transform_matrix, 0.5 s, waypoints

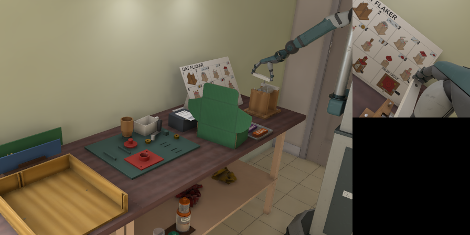R 24 626 1035, -11 12 -99, 12 99 11, 96, tips 15 -17 120, 21 111 122, 4 110 124. Base. Camera -1854 -205 1613, 73 56 -40, 63 -78 5
matrix: -0.987 0.117 -0.109 0.024 0.104 0.987 0.122 0.626 0.122 0.109 -0.986 1.035; gripper: 0.096; thumb: 0.015 -0.017 0.120; index: 0.021 0.111 0.122; middle: 0.004 0.110 0.124
base: 0.000 0.000 0.000

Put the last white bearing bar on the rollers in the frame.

matrix: -0.990 0.092 -0.110 0.007 0.088 0.996 0.033 0.615 0.112 0.023 -0.993 1.007; thumb: 0.014 -0.012 0.121; index: 0.021 0.101 0.125; middle: 0.004 0.106 0.125
